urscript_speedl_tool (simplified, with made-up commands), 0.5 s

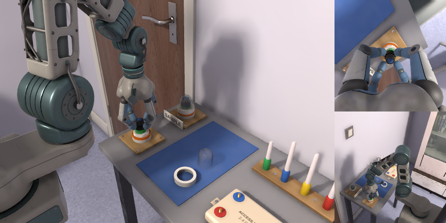R -107 518 714, 0 100 0, -73 0 68, 36, tips 0 -28 158, 27 0 157, 0 27 157, -28 0 157. Camera 591, -2 56 83, 100 4 0

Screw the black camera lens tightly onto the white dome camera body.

speedl(in_tool([0.000, 0.001, 0.001, 0.00, 0.01, -1.06]), a=5)
rq_move(226)
set_thumb([0.000, 0.022, 0.000])
set_index([-0.019, 0.000, 0.000])
set_middle([0.000, -0.017, 0.000])
set_ring([0.019, 0.000, 0.000])
